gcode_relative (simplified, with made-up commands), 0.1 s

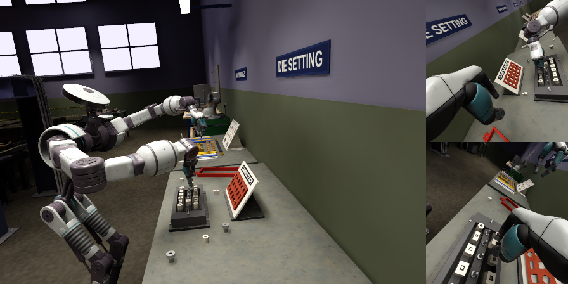R 690 -73 986, 0 3 -100, -13 99 3, 1, tips 21 44 153, 24 75 154, 9 56 78. L 686 295 1187, 15 -14 -98, -74 64 -20, 15, tips 22 -33 153, 23 -83 155, 9 -54 92. Base. Camera 1060 -1370 1497, -17 96 -22, 98 16 -8

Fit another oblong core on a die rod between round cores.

T1 G91 G1 X-8.1 Y16.8 Z-4.1 A-0.2 B0.1 C1.5 S0.5
T2 G91 G1 X0.0 Y0.0 Z0.0 A0.0 B0.0 C0.0 S15.5
